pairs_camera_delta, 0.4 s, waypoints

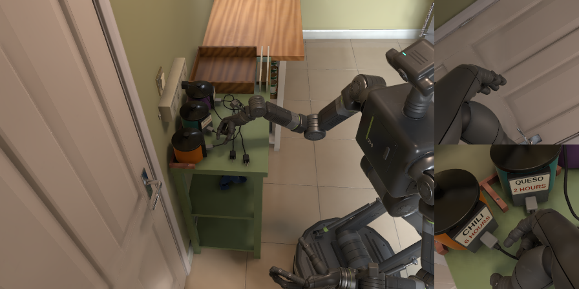R 21 -23 1557, -40 90 18, -51 -38 77, 26, tips 15 19 124, 15 75 125, 6 44 74, -10 40 66, -22 39 60. L 192 298 954, -70 -59 40, 71 -54 45, 96, tips 15 12 123, 21 -106 124, 4 -106 125, -13 -107 122, -28 -104 102. Base. Camera 2056, -7 -68 -73

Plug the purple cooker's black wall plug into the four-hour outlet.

R: position x=+39 y=+0 z=-11 rotation rx=-1.2 ry=-23.3 rz=-12.8 grip=+1 thumb thumb_x=+0 thumb_y=+0 thumb_z=+0 index index_x=+0 index_y=+0 index_z=+0 middle middle_x=+0 middle_y=+0 middle_z=-1 little little_x=+0 little_y=+0 little_z=+0 | L: position x=+0 y=+0 z=+0 rotation rx=-0.1 ry=+0.0 rz=+0.0 | base forward=+0 left=+0 turn_left=+0.0
